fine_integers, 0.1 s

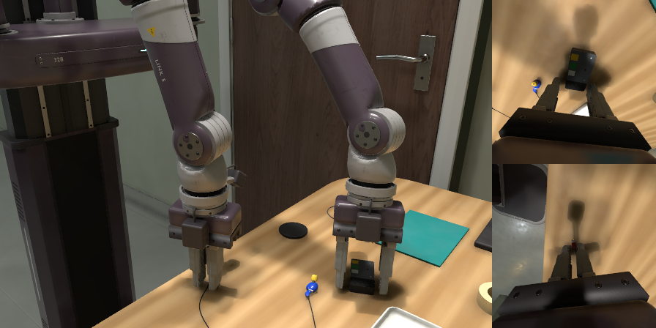R 422 -27 18, -1 0 -100, 88 47 -1, 15. L 591 133 20, 10 -15 -98, 84 54 0, 52. Camera 875 -372 433, -67 64 -38, 69 73 0
42247,-2685,1765,-16130,-26912,116,1485,59105,13303,2043,14258,26213,-1262,5200

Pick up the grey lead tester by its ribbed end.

42271,-2863,1377,-16139,-26911,99,1485,59215,13336,1621,14244,26191,-1232,5200
